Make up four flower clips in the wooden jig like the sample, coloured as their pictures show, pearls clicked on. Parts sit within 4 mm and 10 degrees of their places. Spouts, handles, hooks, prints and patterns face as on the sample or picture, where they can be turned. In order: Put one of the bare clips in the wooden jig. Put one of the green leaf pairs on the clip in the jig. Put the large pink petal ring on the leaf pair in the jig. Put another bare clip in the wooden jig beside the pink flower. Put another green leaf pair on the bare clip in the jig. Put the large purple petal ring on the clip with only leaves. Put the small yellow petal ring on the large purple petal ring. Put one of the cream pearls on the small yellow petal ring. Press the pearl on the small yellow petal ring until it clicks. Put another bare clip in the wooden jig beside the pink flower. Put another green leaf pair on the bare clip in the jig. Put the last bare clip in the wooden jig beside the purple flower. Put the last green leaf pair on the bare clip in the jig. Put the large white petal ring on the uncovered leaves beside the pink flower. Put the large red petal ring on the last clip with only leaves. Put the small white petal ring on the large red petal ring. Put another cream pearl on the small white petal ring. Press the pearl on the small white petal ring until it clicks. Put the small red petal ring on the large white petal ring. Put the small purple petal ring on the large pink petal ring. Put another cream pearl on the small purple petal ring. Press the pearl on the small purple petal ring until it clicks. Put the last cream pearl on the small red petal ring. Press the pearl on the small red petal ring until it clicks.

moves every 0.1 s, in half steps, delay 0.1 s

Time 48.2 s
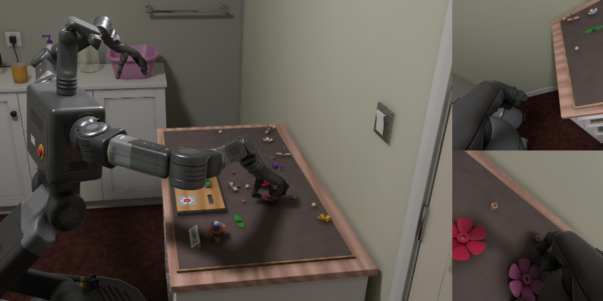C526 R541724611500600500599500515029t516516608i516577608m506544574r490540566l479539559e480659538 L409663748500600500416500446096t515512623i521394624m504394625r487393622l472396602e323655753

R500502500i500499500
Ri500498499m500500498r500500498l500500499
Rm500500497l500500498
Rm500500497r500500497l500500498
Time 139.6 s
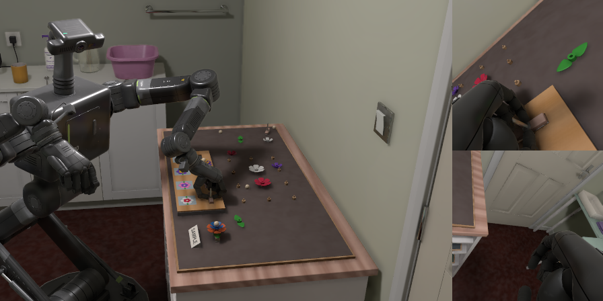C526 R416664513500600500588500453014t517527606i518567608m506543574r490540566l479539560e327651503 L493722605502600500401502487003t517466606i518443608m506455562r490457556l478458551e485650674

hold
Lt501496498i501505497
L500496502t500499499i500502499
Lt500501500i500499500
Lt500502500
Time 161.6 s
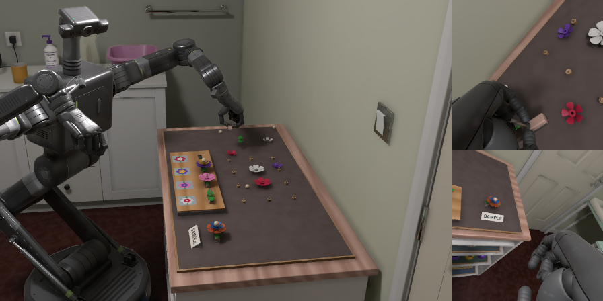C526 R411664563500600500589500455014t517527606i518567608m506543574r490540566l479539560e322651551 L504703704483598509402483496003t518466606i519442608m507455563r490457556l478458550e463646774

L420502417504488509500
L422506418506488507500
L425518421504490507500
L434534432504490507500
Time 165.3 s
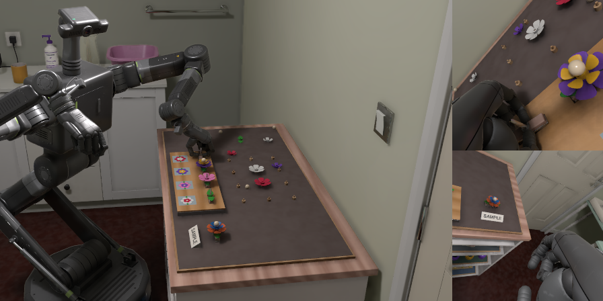C526 R411664563500600500589500455014t517527606i518567608m506543574r490540566l479539560e322651551 L482721679499600509401500488003t518466606i519442608m507455563r490457556l478458550e475646744

L499504504483500498500
L499502502
hold
hold
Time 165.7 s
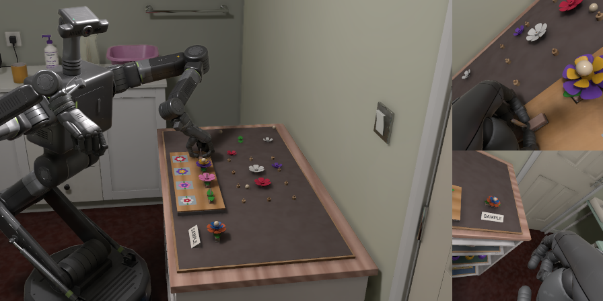C526 R411664563500600500589500455014t517527606i518567608m506543574r490540566l479539560e322651551 L481722679500600499401500488003t518466606i519442608m507455563r490457556l478458550e475648748

hold
L500498502t500497499i501504498
L500496502t500499500i500501500
Lt500501500i500499500
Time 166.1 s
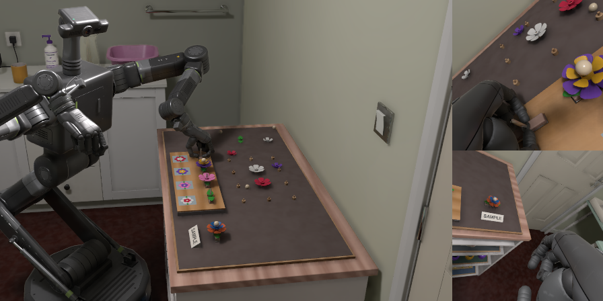C526 R411664563500600500589500455014t517527606i518567608m506543574r490540566l479539560e322651551 L481722679500600500401500488003t518466606i519442608m507455563r490457556l478458550e474648748

Lt500502500i500498500
Lt500503500i500498500
Lt500503500i500497500
Lt500503500i499495500m500501502r500501502l500501501
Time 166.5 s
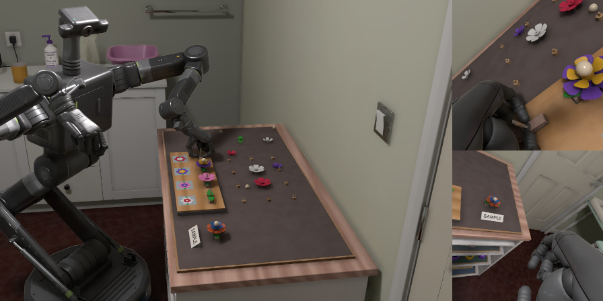C526 R411664563500600500589500455014t517527606i518567608m506543574r490540566l479539560e322651551 L482722679500600500401500488007t518470606i519439608m507455563r490457556l478458550e474648748

Lt500501500m500501506r500502504l500501503
L499492502t500501500i499497500l501502506
L499478502m500500506r500501506l501501503
L501456506m500500506l501502503
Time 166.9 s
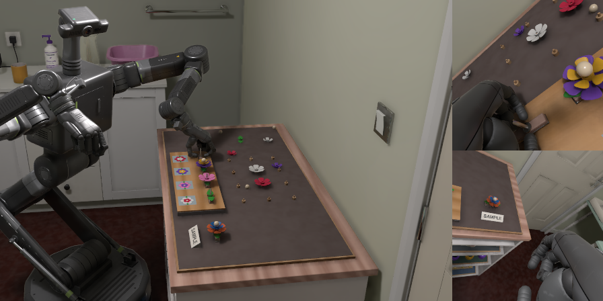C526 R411664563500600500589500455014t517527606i518567608m506543574r490540566l479539560e322651551 L481721679500600500401500488011t518471606i518435608m507456569r490459561l478460555e474647749

L505438511r500500504l501502503
L517428527500502500500r500500502
L535430551500504500500r500500502l500500502e466472578
L551442574500506500500
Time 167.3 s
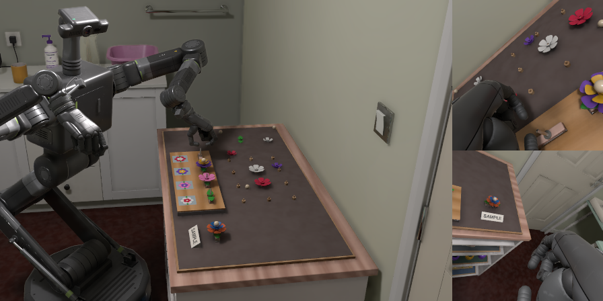C526 R411664563500600501589500455014t517527606i518567608m506543574r490540566l479539560e322651551 L485708683500600500401500489011t518471606i518435608m507456574r490459565l479462558e470642758

L559464591500506500500r500500501
L564484595l500499501
L566494595500504500500
L566498595500506500500
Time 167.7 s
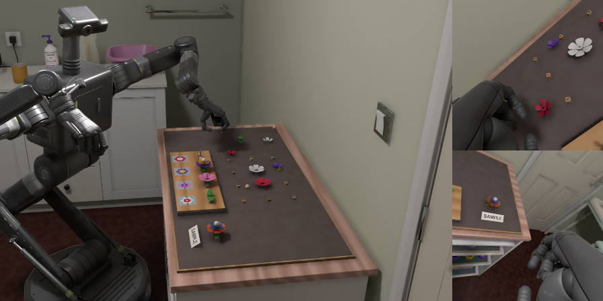C526 R411664563500600500589500455014t517527606i518567608m506543574r490540566l479539560e322651552 L497703701500600499400499492011t518471606i518435608m507456574r490459566l478461559e460646778

L564498595501506498500
L564502595501504498500
L564510594500504498500
L560530586500504500500
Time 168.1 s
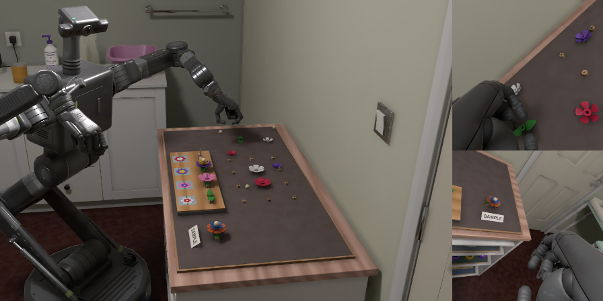C526 R411664563500600500589500455014t517527606i518567608m506543574r490540566l479539560e322651551 L510704720500600499400500496011t518471606i518435608m507456574r490459566l478461560e449654791

L551550574500504500500
L535564551502504500500
L520566530501504498500
L507556511
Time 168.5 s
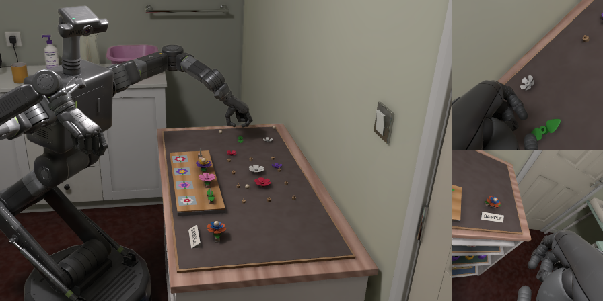C526 R411664563500600500589500455014t517527606i518567608m506543574r490540566l479539560e322651551 L518715732500600500400500499011t518471606i518435608m507456574r490459566l478461560e445659794

L500544502500502500500
L500528498
hold
hold
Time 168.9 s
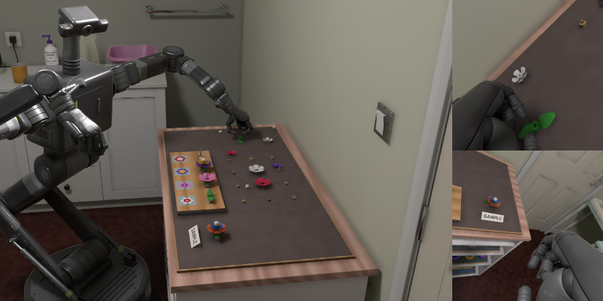C526 R411664563500600500589500455014t517527606i518567608m506543574r490540566l479539560e322651552 L519722732500600500400500500011t518471606i518435608m507456574r490459566l478461560e446660794

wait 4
L500498498
hold
hold
hold
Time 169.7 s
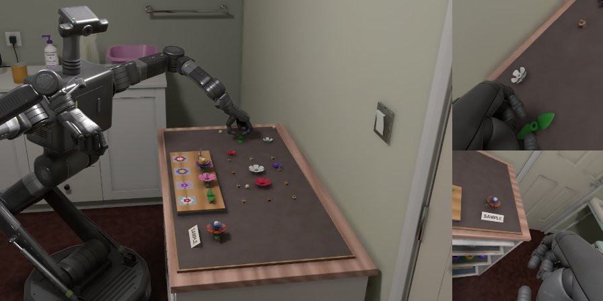C526 R411664563500600500589500455014t517527606i518567608m506543574r490540566l479539560e322651552 L519722732500600500400500500011t518471606i518435608m507456574r490459566l478461560e446660794

L504510499
L508520498
L510524498
L507520496500502498500
L503514497
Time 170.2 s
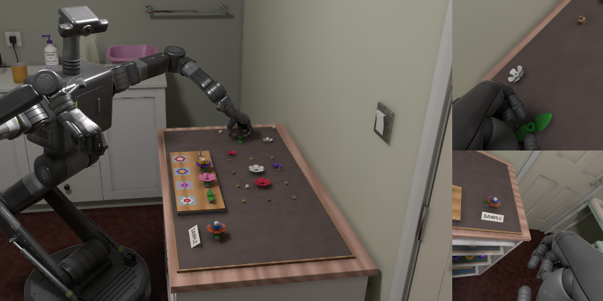C526 R411664563500600500589500455014t517527606i518567608m506543574r490540566l479539560e322651552 L520726731500600500400500500011t518471606i518435608m507456574r490459566l478461560e448660792

L500510500
L500504500
hold
hold
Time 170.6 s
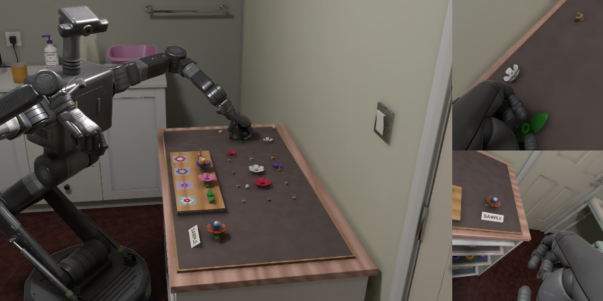C526 R411664563500600500589500455014t517527606i518567608m506543574r490540566l479539560e322651552 L520728731501600500400501501011t518471606i518435608m507456574r490459566l478461560e448660792

hold
Lt500497500i500503500
Lt500495500i501505500
hold
Li501505500
Li500505500
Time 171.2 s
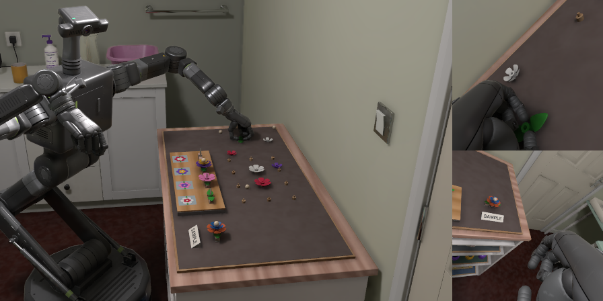C526 R411664563500600500589500455014t517527606i518567608m506543574r490540566l479539560e322651552 L520728731501600500400501501004t518467606i518439608m507456574r490459566l478461560e448660792

Lt500498500i500505500
Lt500501499i500501499
Lt500498498i500502498m500500498r500500498l501500498
Lm500500497r500500497
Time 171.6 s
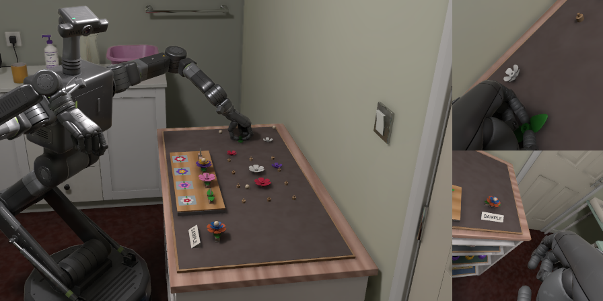C526 R411664563500600500589500455014t517527606i518567608m506543574r490540566l479539560e322651552 L520728731501600500400501501003t518467606i518442608m507456574r490459566l478461560e448660792

Lt500497499i500503499m500500497r500500497l501500497
Lm500500497r500500497
Lm500500497r500500497l500500498
Lm500500497r500500497l500500498
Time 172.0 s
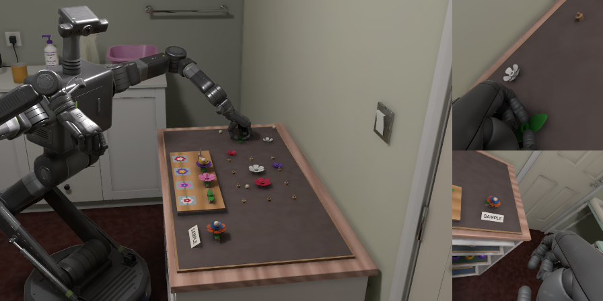C526 R411664563500600500589500455014t517527606i518567608m506543574r490540566l479539560e322651552 L520728731501600500400501501002t518466606i518442608m507456570r490460562l479461556e448660792

Lm500500497r500499498l500499498
L500492500
L500482500
L500462500t500497499i501504499m500499499r499499498l500499499
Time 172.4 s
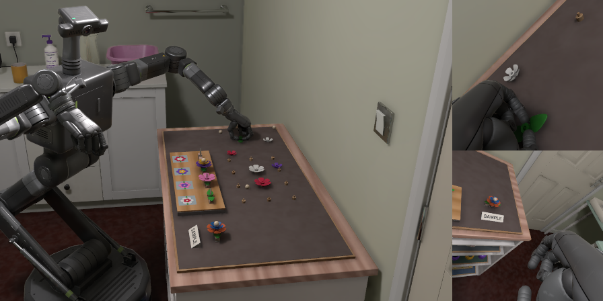C526 R411664563500600500589500455014t517527606i518567608m506543574r490540566l479539560e322651552 L520727731501600500400501501002t518466606i518442608m507456566r490459559l479460554e448660792

L500442500500498500500i501504498
L494424491500496500500i501505498l500500499
L485410479500494500500m500500499
L467414459500492500500
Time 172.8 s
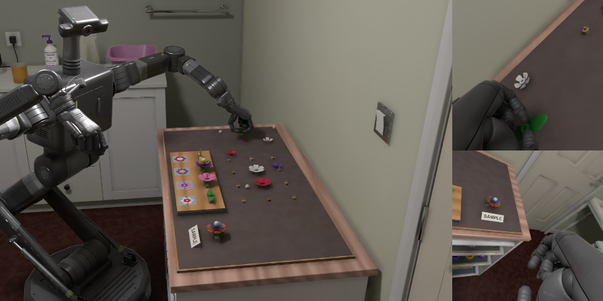C526 R411664563500600500589500455014t517527606i518567608m506543574r490540566l479539560e322651552 L520716730501600500400501499003t518466606i519442608m507455565r490458558l478459553e447658793

L453432435500492498500
Re500502500 L441458418501492498500e535466465
L435478411502492500500
L433490409502492500500
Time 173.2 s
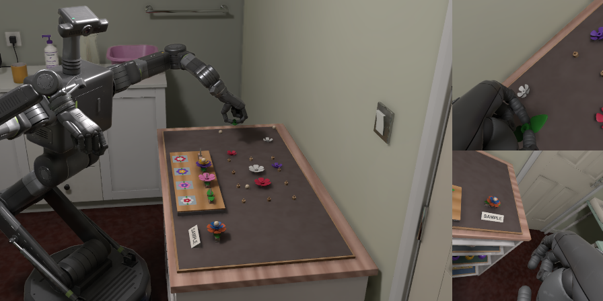C526 R411664563500600500589500455014t517527606i518567608m506543574r490540566l479539560e322651551 L510704717502600500400502493003t518466606i519442608m507455565r490458558l478459553e453652787

L431498410500492500500
L433500409500492500500e555466421
L432498407500492500500e555460406
L433500411500492500500e552466399
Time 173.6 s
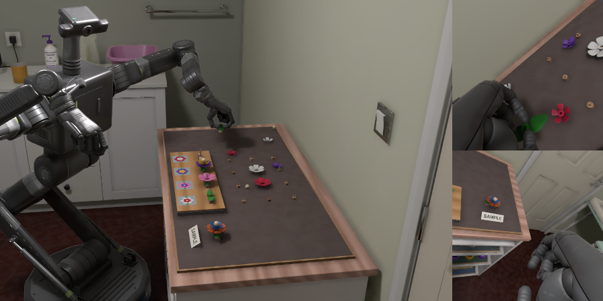C526 R411664563500600500589500455014t517527606i518567608m506543574r490540566l479539560e322652551 L497703699503600501401503488003t518466606i519442608m507455565r490458558l478459553e464646772

L436504417500492498500e545472398
L443514427500494500500
L454520439500494500500
L467524457
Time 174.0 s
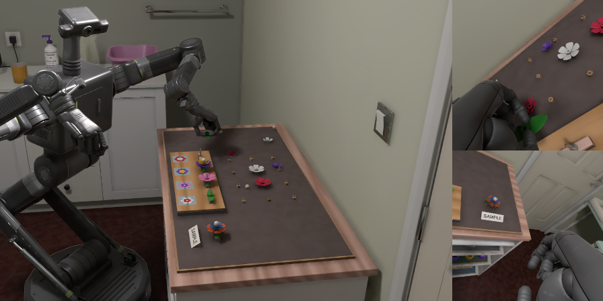C526 R411664563500600500589500455014t517527606i518567608m506543574r490540566l479539560e322652551 L485705683504600501402504483003t518466606i519442608m507455565r490458558l478459553e472642753

L482524476
L492520492
hold
L499502502
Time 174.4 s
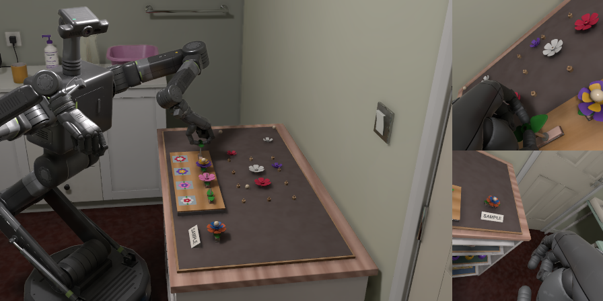C526 R411664563500600500589500455014t517527606i518567608m506543574r490540566l479539560e322652551 L482710678503600501402504481003t518466606i519442608m507455565r490458558l478459553e474643747

hold
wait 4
L501498504
hold
hold
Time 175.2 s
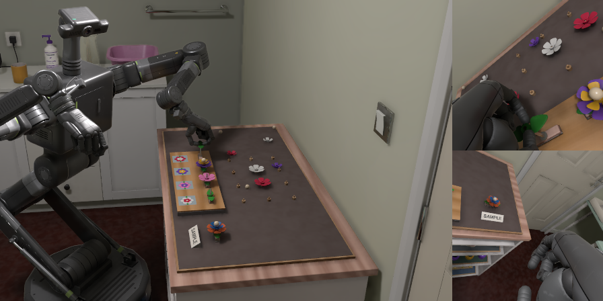C526 R411664563500600500589500455014t517527606i518567608m506543574r490540566l479539560e322652551 L482710678503600501402504482003t518466606i519442608m507455565r490458558l478459553e474643748

hold
L499500502501498498500
L496504501503494497500
L496508501505492497500
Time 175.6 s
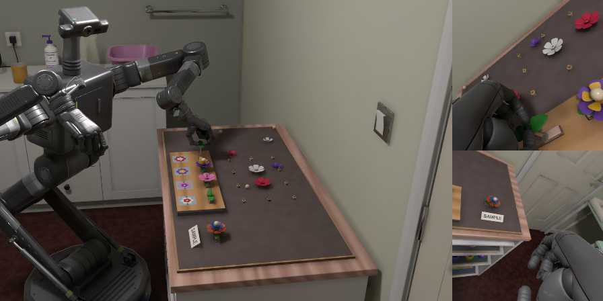C526 R411664563500600500589500455014t517527606i518567608m506543574r490540566l479539560e322652551 L482710678504600502402505480003t518466606i519442608m507455565r490458558l478459553e474643746

L496508499505492497500
L498510500505494497500
L499510502
L501512504
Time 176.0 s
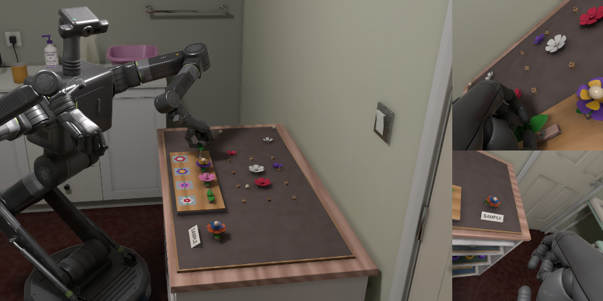C526 R411664563500600500589500455014t517527606i518567608m506543574r490540566l479539560e322652551 L481712678506600506403507476003t518466606i519442608m507455565r490458558l478459553e475644742

L499510504
L499512502
L498510500
L500510500
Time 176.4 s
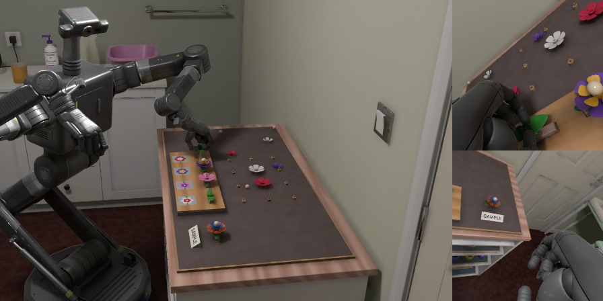C526 R411664563500600500589500455014t517527606i518567608m506543574r490540566l479539560e322652551 L481715678506600506403507476003t518466606i519442608m507455565r490458558l478459553e475645742

L500510502
L499512502
L499512502
L499510502
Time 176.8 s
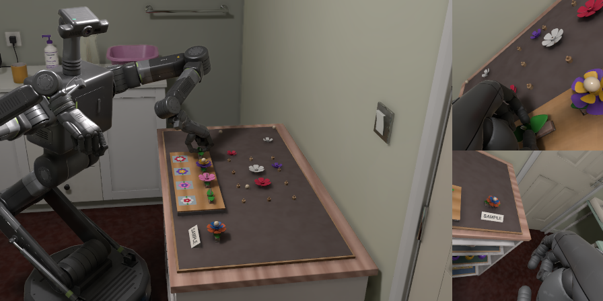C526 R411664563500600500589500455014t517527606i518567608m506543574r490540566l479539560e322652551 L481717678506600506403507476003t518466606i519442608m507455565r490458558l478459553e476647741

L500510502
L500510502
L499510502
L499508502
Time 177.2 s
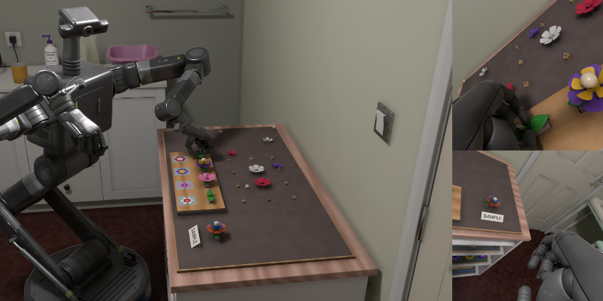C526 R411664563500600500589500455014t517527606i518567608m506543574r490540566l479539560e322652551 L481720678506600506403507476003t518466606i519442608m507455565r490458558l478459553e476648741

hold
Lt500498499i500504498
Lm500500501
L500498502t501497499
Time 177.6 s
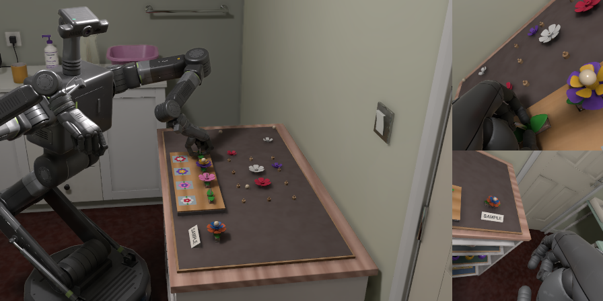C526 R411664563500600500589500455014t517527606i518567608m506543574r490540566l479539560e322652551 L481720678506600506403507476003t518466606i518442608m507455564r490458558l478459553e476648741

Lt500497499i501504497r500500501
hold
hold
hold
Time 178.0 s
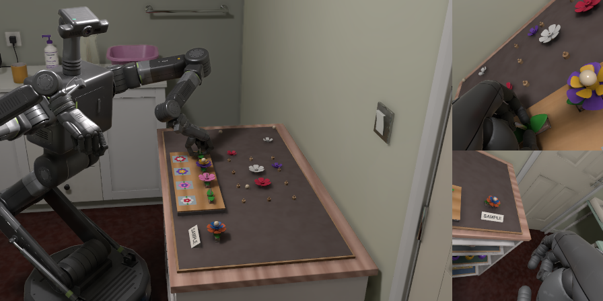C526 R411664563500600500589500455014t517527606i518567608m506543574r490540566l479539560e322652551 L481720678506600506403507476003t518467606i519442608m507455565r490458559l478459553e476648741

Lt500498499i500503498m500501501
Ll501500501
Lm500500502r500500501
hold
hold
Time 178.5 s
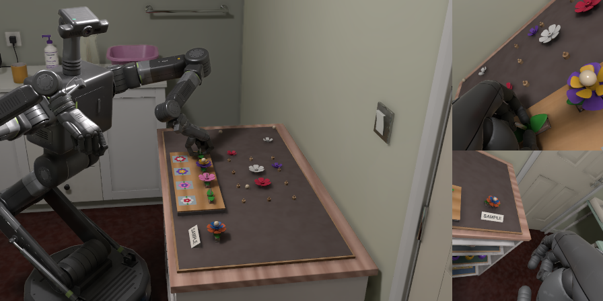C526 R411664563500600500589500455014t517527606i518567608m506543574r490540566l479539560e322652551 L482720678506600506403507476003t518466606i518442608m507456566r490458559l479459554e476648741

hold
hold
L499498502t500499499i500502499
Lt500500501i500501500
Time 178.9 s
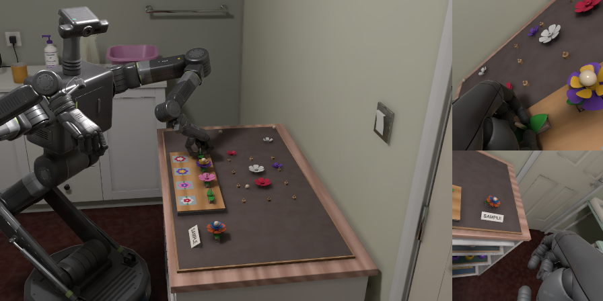C526 R411664563500600500589500455014t517527606i518567608m506543574r490540566l479539560e322652551 L481720678506600506403507476003t518466606i518442608m507456567r490458560l479459554e476648741

L499496502t500501500i500499500
Lt500502500i500498500
Lt500503500i500497500
Lt500503500i500497500
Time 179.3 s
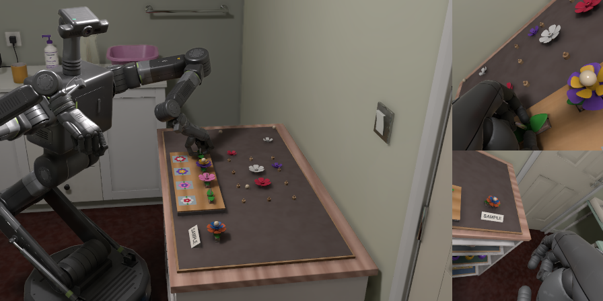C526 R411664563500600500589500455014t517527606i518567608m506543574r490540566l479539560e322652551 L481720678506600506403507476006t518469607i518440608m507456567r490458560l479459554e476648741

Li499496500
hold
L500492502t499504500i499495500m500501502r500500502l500500502
L500476502t499509500i499490500m500501504r500502503l500501504
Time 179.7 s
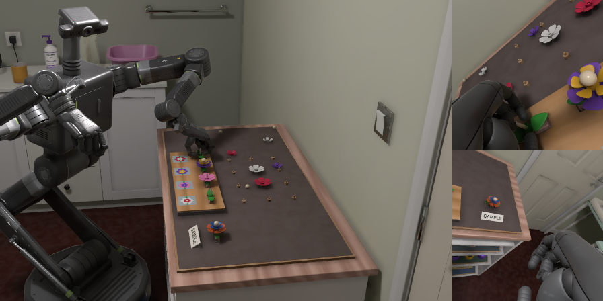C526 R411664563500600500589500455014t517527606i518567608m506543574r490540566l479539560e322652551 L481719678506600506403507476011t518472607i517435608m507456568r490458560l479459554e476648741

L508456498500502500500t497513501i498486500m500501505r500501504
L521438495498504500500t498512503i498488503m499500504r500501503l501501503
L546432485499508502500i499493502m499500503r500500502l500500502
L574440476497510503500r500500502l500500501
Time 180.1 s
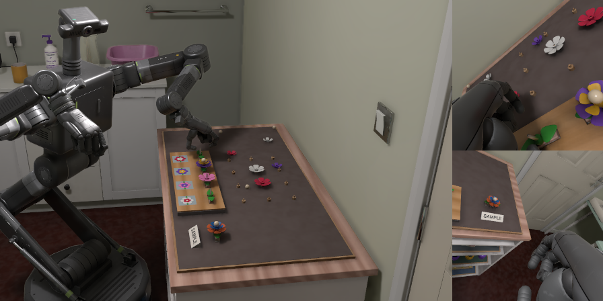C526 R411664563500600500589500455014t517527606i518567608m506543574r490540566l479539560e322652551 L486709677506600505403507479032t515486609i515421610m506457573r490460564l479461559e474643744

L597458466497512505500l500500501
L610476463497512503500
L614492460497514503500
L612502460497514503500
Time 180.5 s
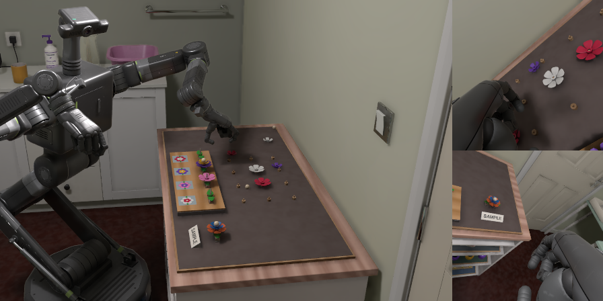C526 R411664563500600500589500455014t517527606i518567608m506543574r490540566l479539560e322652551 L506703669503600503401503487034t515487609i515420610m506457574r490460566l478461560e475643743

L610512461497514503500e509516463
L602528463496512501500e510522456
L584544471496510501500
L557556480496510501500
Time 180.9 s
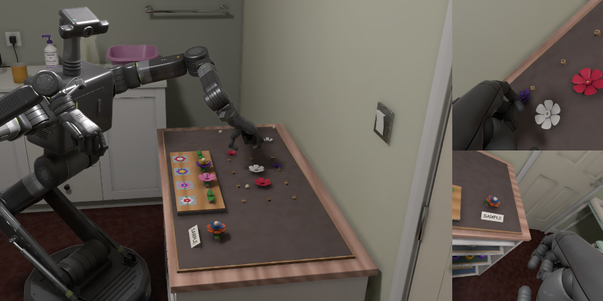C526 R411664563500600500589500455014t517527606i518567608m506543574r490540566l479539560e322652551 L526708662500600501400500495034t515487609i515420610m506457574r490460566l478461560e476647735

L533556490
L516548496498504499500
L504530499
hold
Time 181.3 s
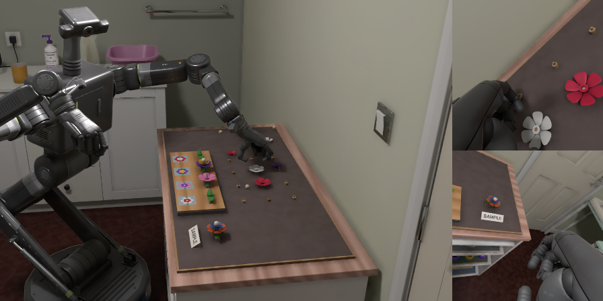C526 R411664563500600500589500455014t517527606i518567608m506543574r490540566l479539560e322652551 L531718660500600500400500499034t515487609i515420610m506457574r490460566l478461560e478652733

L499502502
hold
hold
hold
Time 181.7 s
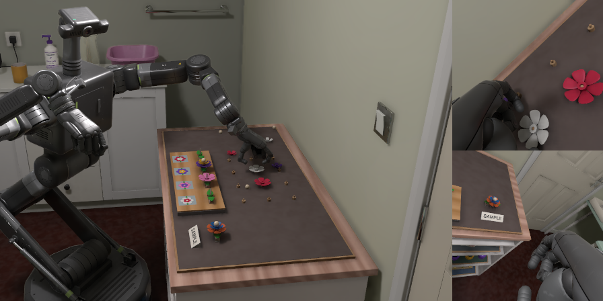C526 R411664563500600500589500455014t517527606i518567608m506543574r490540566l479539560e322652551 L531718660500600500400500499034t515487609i515420610m506457574r490460566l478461560e478653733

L503508503500502500500
L507518504
L510524506
L508520506500500502500
L503514505
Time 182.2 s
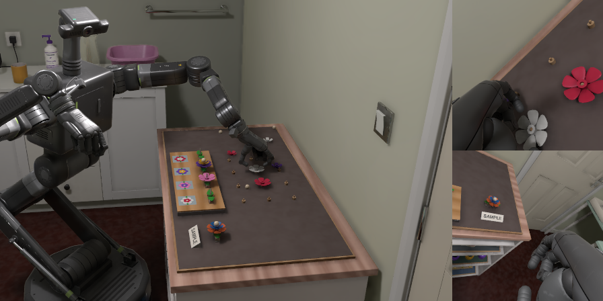C526 R411664563500600500589500455014t517527606i518567608m506543574r490540566l479539560e322652551 L532722660500600500400500499034t515487609i515420610m506457574r490460566l478461560e478655732

L500510502
L499506502
hold
L499498502
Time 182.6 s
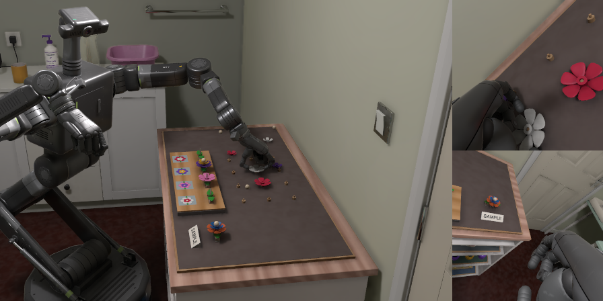C526 R411664563500600500589500455014t517527606i518567608m506543574r490540566l479539560e322652551 L533724661499600500400499500034t515487609i515420610m506457574r490460566l478461560e478656732

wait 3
L499500502500500498500t501497497i501503497
Lt501495497i501505497
L499502502t501495498
L500502502
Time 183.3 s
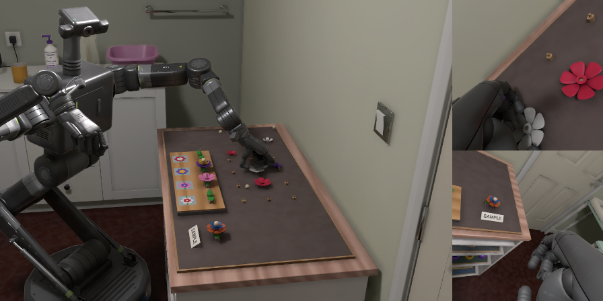C526 R411664563500600500589500455014t517527606i518567608m506543574r490540566l479539560e322652551 L533724661500600500400500499029t516483607i516423607m506457574r490460566l478461560e478656732

Lt500499500i500502500m500500499r500500499l501500499
Lm501500497r500500498l501500498
Lr500500497l500500497
Lm500500497
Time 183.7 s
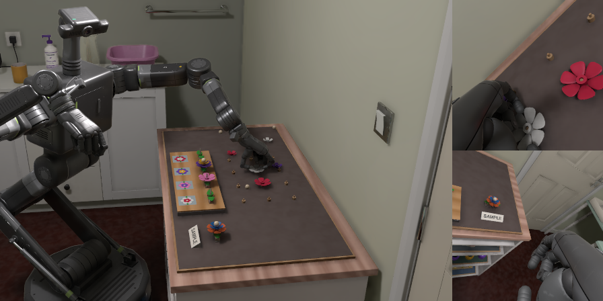C526 R411664563500600500589500455014t517527606i518567608m506543574r490540566l479539560e322652551 L533724661500600500400500500028t516483607i516423607m507457571r490460564l479461558e478656732

L499502502
L499500502
L497496505
L497490505r500499499l501499499
L497480505
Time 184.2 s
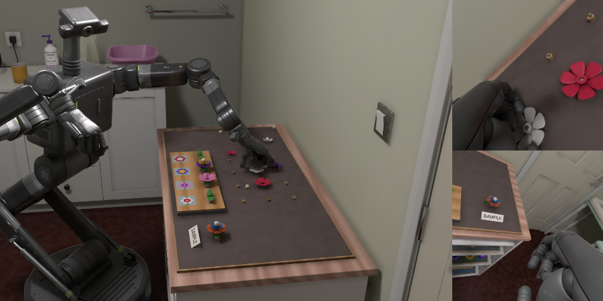C526 R411664563500600501589500455014t517527606i518567608m506543574r490540566l479539560e322652551 L532724661500600500400500500028t516483607i516423608m506457570r490460563l478461557e478656732

L498464500t500498499i500503499
L498446499
L490432486498496500500
L476422469498494500500
